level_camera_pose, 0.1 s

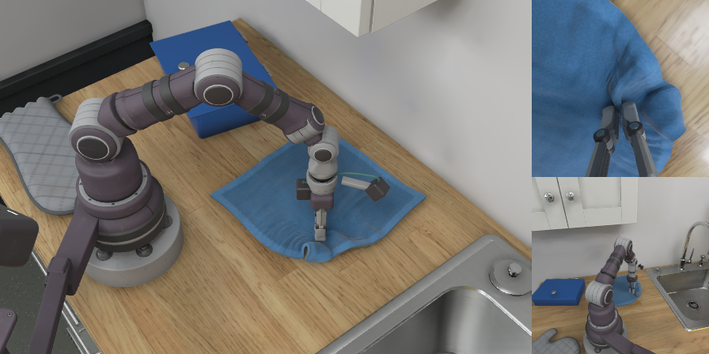R 59 883 692, 0 100 0, -1 0 -100, 4. Camera 902, -2 74 67, 100 3 0
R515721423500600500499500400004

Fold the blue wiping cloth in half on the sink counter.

R515720423500600500499500400006
